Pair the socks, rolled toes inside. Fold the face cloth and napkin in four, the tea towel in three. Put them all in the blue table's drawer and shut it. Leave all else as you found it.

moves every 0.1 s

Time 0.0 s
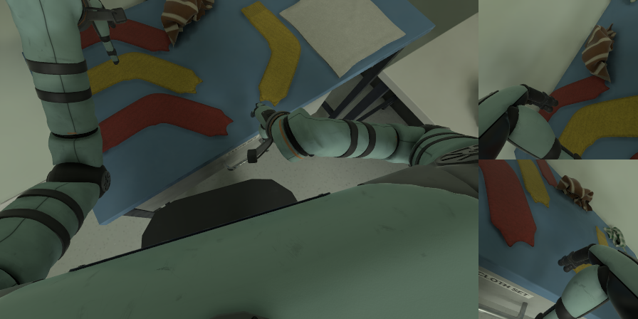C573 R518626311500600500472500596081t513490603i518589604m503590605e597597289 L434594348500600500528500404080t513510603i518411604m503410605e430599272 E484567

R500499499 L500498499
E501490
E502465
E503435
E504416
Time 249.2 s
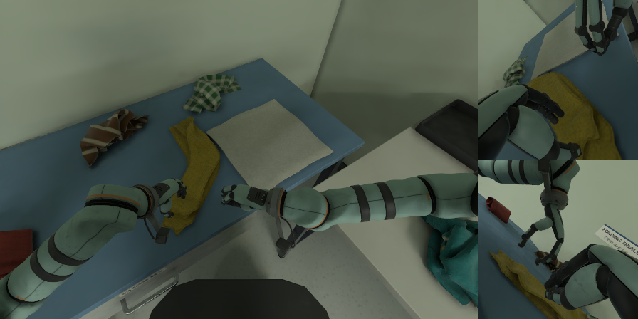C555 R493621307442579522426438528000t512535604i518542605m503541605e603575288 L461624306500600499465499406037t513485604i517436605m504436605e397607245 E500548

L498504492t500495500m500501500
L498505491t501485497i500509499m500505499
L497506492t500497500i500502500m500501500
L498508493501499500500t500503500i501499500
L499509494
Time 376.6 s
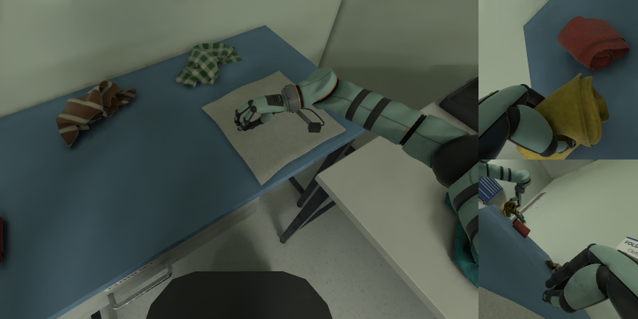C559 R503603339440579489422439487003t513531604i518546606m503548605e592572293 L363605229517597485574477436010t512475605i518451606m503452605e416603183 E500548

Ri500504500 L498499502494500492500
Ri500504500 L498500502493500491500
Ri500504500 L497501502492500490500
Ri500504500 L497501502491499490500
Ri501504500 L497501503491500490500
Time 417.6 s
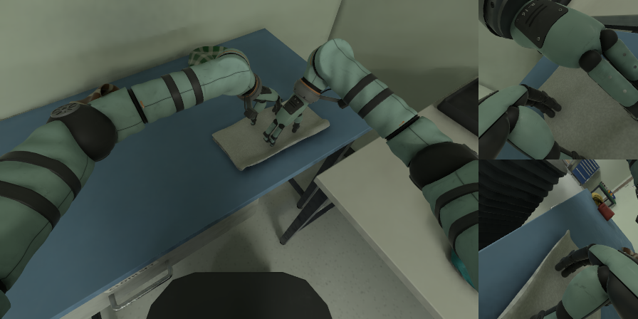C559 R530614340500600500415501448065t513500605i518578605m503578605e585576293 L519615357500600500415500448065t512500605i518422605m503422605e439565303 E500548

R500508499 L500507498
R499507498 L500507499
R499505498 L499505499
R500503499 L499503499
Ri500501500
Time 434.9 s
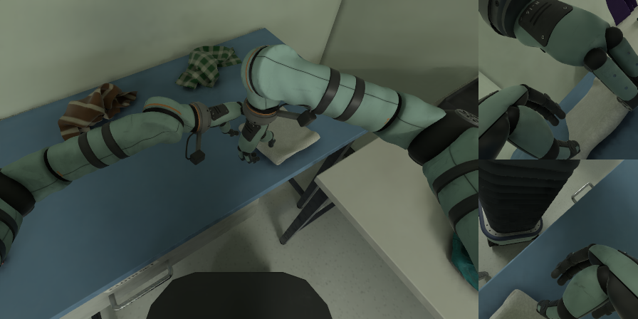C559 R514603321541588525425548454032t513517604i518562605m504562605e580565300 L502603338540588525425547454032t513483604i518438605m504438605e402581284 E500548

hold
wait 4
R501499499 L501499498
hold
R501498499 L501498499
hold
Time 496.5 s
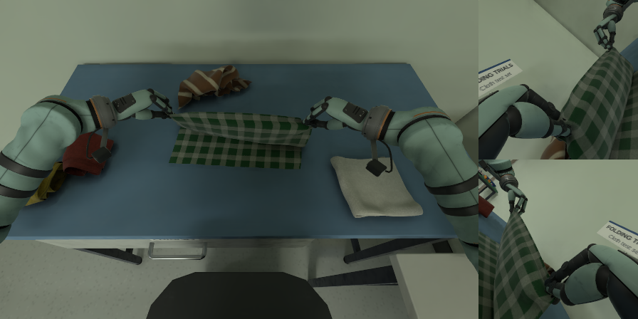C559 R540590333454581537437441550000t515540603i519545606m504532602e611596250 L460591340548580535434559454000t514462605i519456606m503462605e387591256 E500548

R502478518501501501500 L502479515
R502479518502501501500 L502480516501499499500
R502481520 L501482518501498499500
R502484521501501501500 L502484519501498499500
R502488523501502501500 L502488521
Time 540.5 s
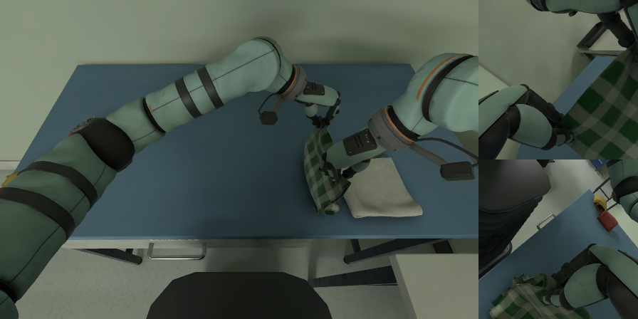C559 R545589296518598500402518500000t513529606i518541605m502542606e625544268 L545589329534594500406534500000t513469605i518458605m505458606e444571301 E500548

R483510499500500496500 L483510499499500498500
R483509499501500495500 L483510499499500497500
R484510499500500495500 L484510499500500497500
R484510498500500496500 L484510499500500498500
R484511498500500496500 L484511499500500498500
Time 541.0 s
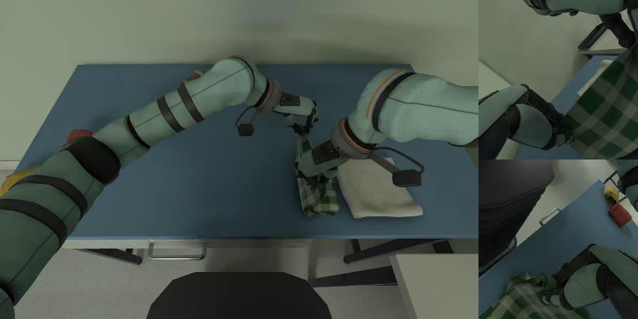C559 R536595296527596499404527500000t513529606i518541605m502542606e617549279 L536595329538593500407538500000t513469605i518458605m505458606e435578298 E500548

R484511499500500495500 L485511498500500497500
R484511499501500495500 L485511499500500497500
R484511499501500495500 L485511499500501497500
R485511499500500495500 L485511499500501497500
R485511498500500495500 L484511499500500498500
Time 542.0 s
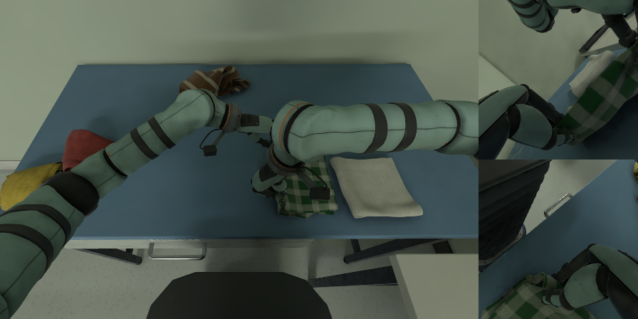C559 R520609296545589499411545500000t513528606i518541605m502542606e594558297 L520609329547588500412547500000t513469605i518458605m505458606e423591287 E500548

R484509498501500497500 L484509499500500498500
R484509498501500497500 L485509499
R485507499500500497500 L486508499500500499500
R489505499 L489505499500500499500
R493503499500500499500 L492503499
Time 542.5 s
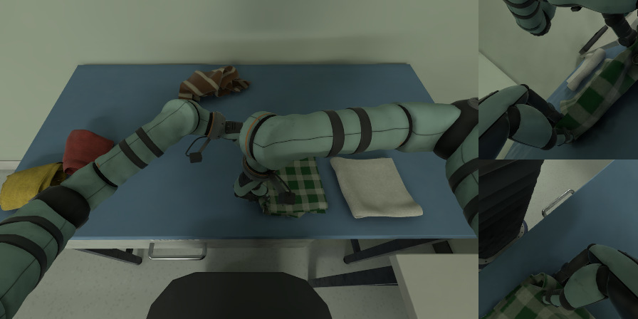C559 R512614296550587499413550500000t513528606i518541605m502542606e583560301 L512614329550587500413550500000t513469605i518458605m505458606e418594282 E500548

R496501499 L496500499
R499499499
hold
hold
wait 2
L501499499
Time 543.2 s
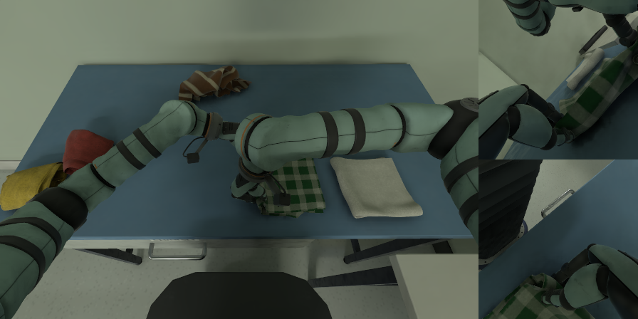C559 R511615296550586499414550500000t513528606i518541605m502542606e582561301 L511615329549587500413549500000t513469605i518458605m505458606e417595282 E500548

R501499499 L502499499
hold
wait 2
Rt503530487i497485493m502491495 Lt503474488i498516493m500508495
R500498499t502515494i499499498m501503498 L499498499t501489495i500502498m499497498
Rt500496498i500515500m501515499 Lt500507499i500486500m498487500
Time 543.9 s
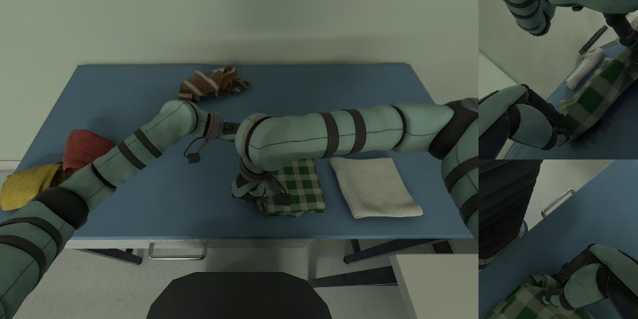C559 R511615296550586499414550500001t513529606i519542605m501542606e582561301 L511615329549587500413549500000t513469605i518458606m505457606e418595282 E500548

Rt500488499i500519500m502518500 Lt499514500i500481501m499484500
Rt500484500i499520499m502518500 Lt499517500i499480499m499484500
Rt500489500i499511500m501509500 Lt500511500i500490499
Rt500496500i499503500m500503500 Lt500504500
hold
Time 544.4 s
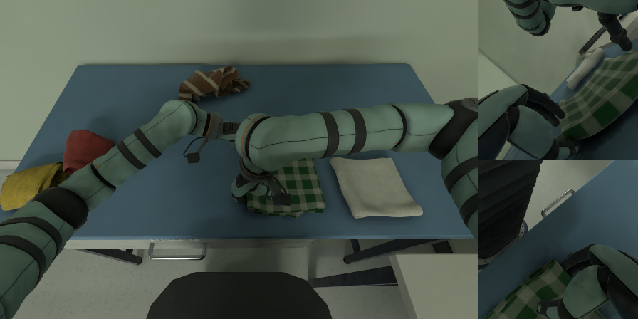C559 R511615296550586499414550500033t513516604i517562605m503562605e582560301 L511615329549587500413549500033t513484605i518438605m503438605e418595282 E500548

Ri500499500 Li500501501
Rt500501500
R499498499
R498498499 L499498499
R498498499 L498498499
R498498499 L498498499
R498498499 L498497499
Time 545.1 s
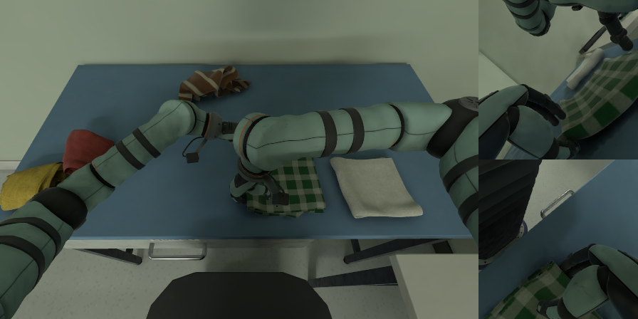C559 R511614296550586499414550500032t513517604i517562605m503562605e581560301 L511615329549587500413549500032t513484605i518439606m503438605e417594282 E500548

R498498499 L498497499
L498498499
R499498499 L498498499
R498497499
R498497499 L499498499
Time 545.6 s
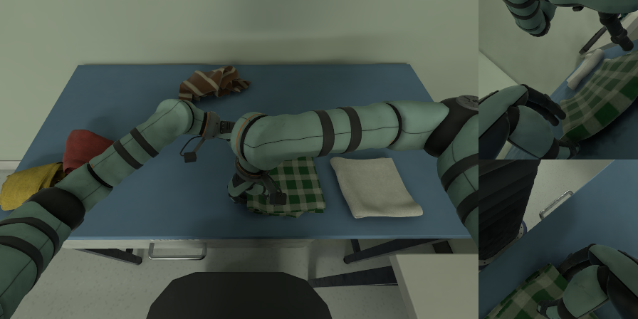C559 R510614296550586499414550500032t513517604i517562605m503562605e580560302 L510614330549587500413549500032t513484605i518439606m503438605e416594282 E500548

R498498499 L498498499
hold
hold
L500498499
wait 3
R498498499 L498498498
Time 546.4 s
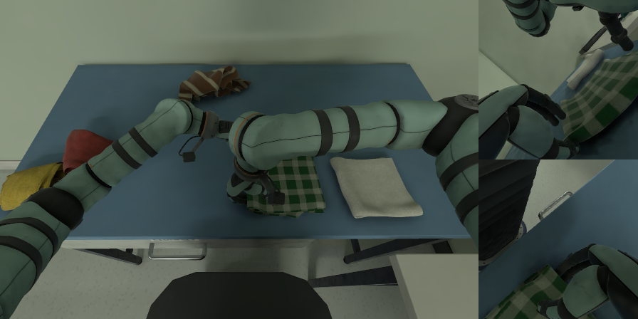C559 R509614296550586499414550500032t513517604i517562605m503562605e580560302 L509614330549587500413549500032t513484605i518439606m503438605e416594281 E500548

R496496499 L496496498
R494495499500500501500 L494494499
R492494499 L492493499500500501500
R491492499500500502500 L491492499500500502500
R491490499 L491491499500500502500
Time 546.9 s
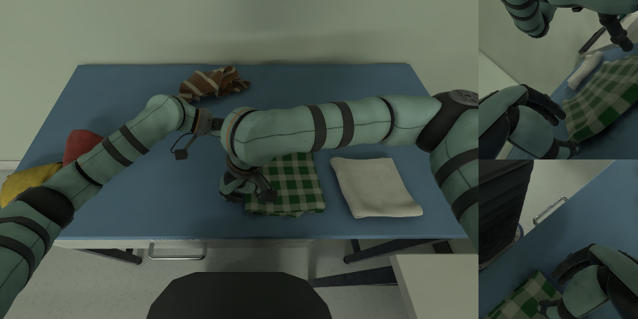C559 R505611296548587499413548500032t513517604i517562605m503562605e577559303 L505611329548588500412548500032t513484605i518439606m503438605e412592281 E500548

R492490499501500502500 L492490499500500502500
R493490499501500503500 L493489499
R494489499500500503500 L494489499500500502500
R495488499500500503500 L495488499
R496488499500500503500 L496487499500500501500
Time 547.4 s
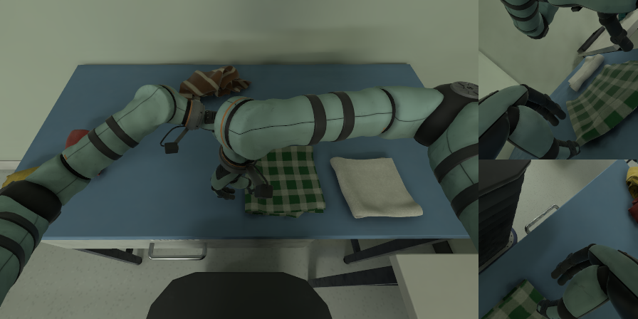C559 R501606296545590500410545500032t513517604i517562605m503562605e575556304 L501606329545589500411545500032t513484605i518439606m503438605e409588283 E500548

R497489499500500503500e502501500 L497489499500500501500
R498491499500500503500 L498491499500500501500
R499493499 L499493499500500501500
hold
R500498499 L500498499
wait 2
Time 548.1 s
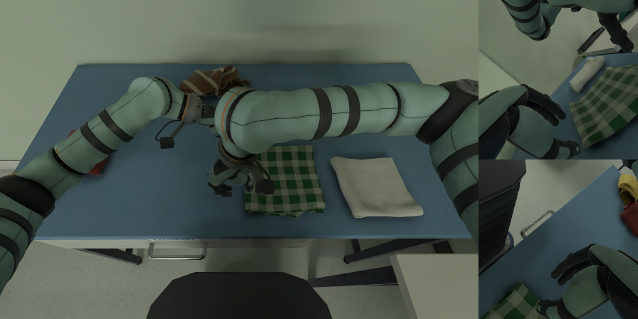C559 R500602296541591499409541500032t513517604i517562605m503562605e575555304 L500602329544590500410544500032t513484605i518439606m503438605e407586284 E500548

B500504500
B500516500
B500531500
B499543501
B499550501
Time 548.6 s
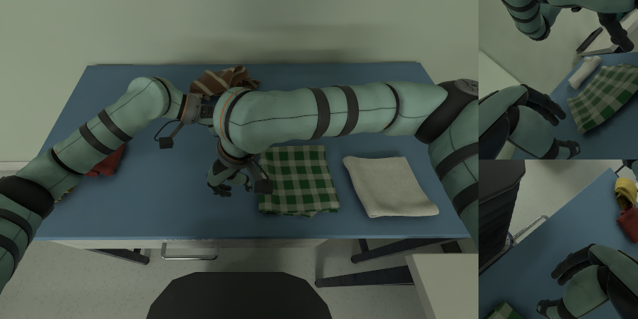C559 R499602296541591499409541500032t513517604i517562605m503562605e573555304 L499602329543590500410543500032t513484605i518439606m503438605e405586283 E500548

R497498499500500500500 B499551500
B499546500
B499535501
B500520501
hold
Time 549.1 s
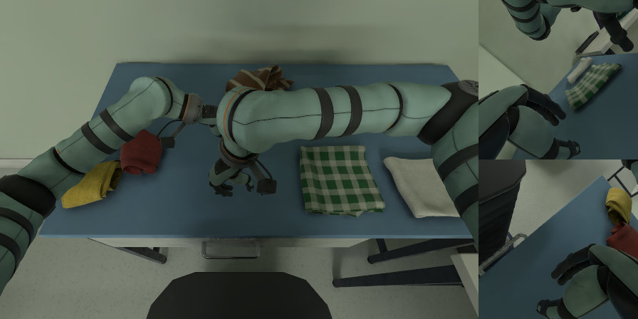C559 R501602296541591499409541500032t513517604i517562605m503562605e579555304 L501602329544590500410544500032t513484605i518439606m503438605e410586284 E500548

hold
hold
hold
hold
hold
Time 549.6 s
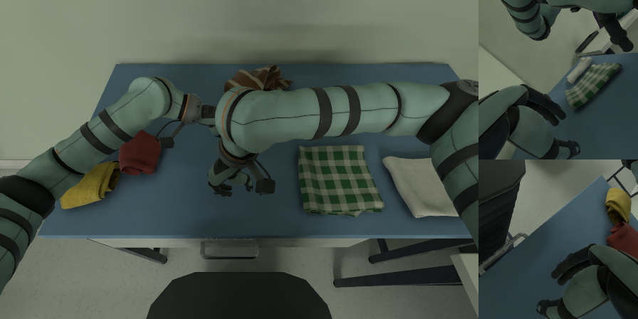C559 R500602296541591499409541500032t513517604i517562605m503562605e576555304 L500602329544590500410544500032t513484605i518439606m503438605e407586284 E500548

hold
R502499499
hold
hold
R504498503500502501500t500494500i500506500m500506500 L498498500500498501500t500504500i500495500m500495500
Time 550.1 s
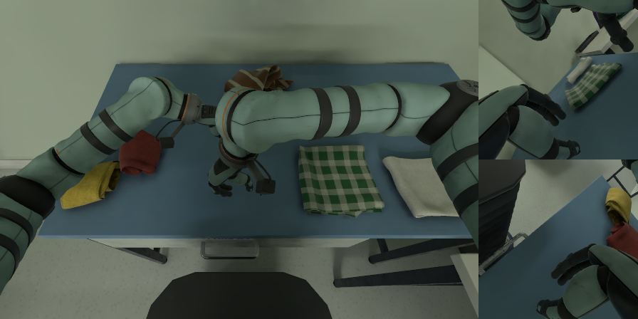C559 R500602296541591499409541500032t513517604i517562605m503562605e575555304 L500602329544590500410544500032t513484605i518439606m503438605e407586284 E500548

R508497509500505503500t500491500i500509500m500509500 L496497501500496501500t500508500i500491500m500491500
R513496515501509504500 L494496503500493502500
R518495520501511505500m500504500 L492496505500490503500
R521495523501513506500 L490496505500489504500
R521495524501514507500 L490496505500489504500
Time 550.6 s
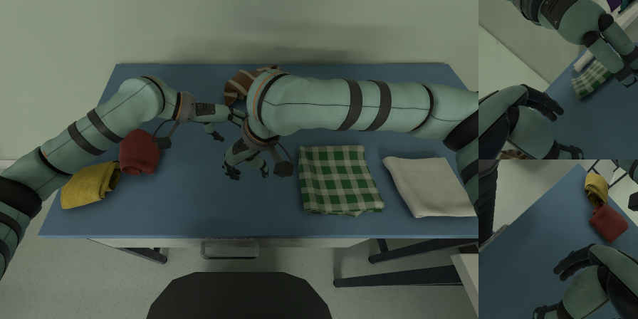C559 R507601306532594493407533517049t513509605i517571605m503571605e588556300 L495601332539592506409539486048t512491605i518430606m503429605e402583282 E500548

R521495525502514507500 L490495506499489504500
R522495525503513506500 L489496506499489504500
R522495525503513506500 L489496506499488503500
R521495524503514506500 L489496506499488503500
R521495524503514506500 L489496506499489504500
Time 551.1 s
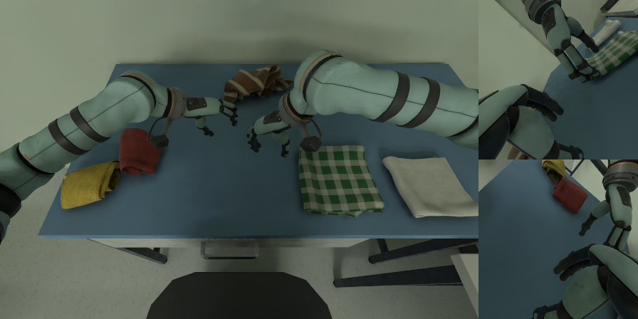C559 R519599320518598491411520542050t513508605i517571605m503571605e601557292 L489600336531594512412533465049t512491605i518430606m503429605e397579282 E500548

R521495524504514506500e516506487 L489495506499489504500
R521495524504514505500 L490495506499488504500
R521495524504514505500 L490495506498488503500
R520495524505514505500 L489495506498489503500
R520495523505514505500 L489496506498489503500
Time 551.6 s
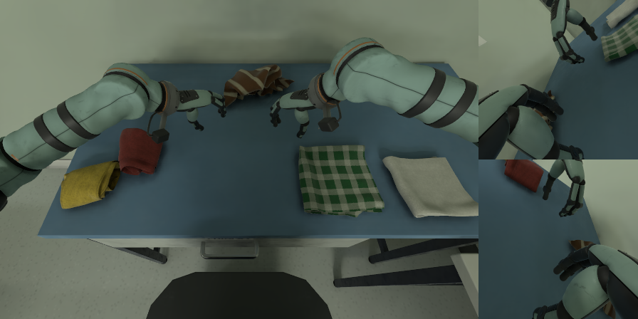C559 R530596334505600495425507565050t513508605i517571605m503571605e609558285 L483598340521597514420525446049t512491605i518430606m503429605e395575282 E500548

R520494523506514505500 L489496506498488503500
R521495523506514504500 L489496506498488503500
R521496524506513504500 L489495506498489503500
R520495523506513504500 L489495507498489503500
R519495522506514503500 L490496507497489503500
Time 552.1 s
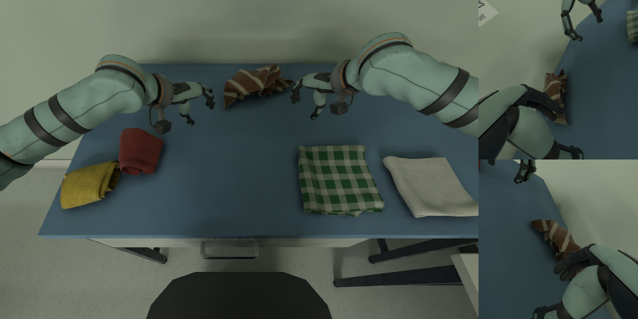C559 R540595347497600504442495581050t513508605i517571605m503571605e614559281 L477596344514598514432519430049t512491605i518430606m503429605e394572283 E500548

R517496520506513503500 L491497505497490503500
R514496516505509502500 L493497503498492502500
R509497510503506501500 L495497502499494501500
R504498504 L497497501
R501498500501501500500
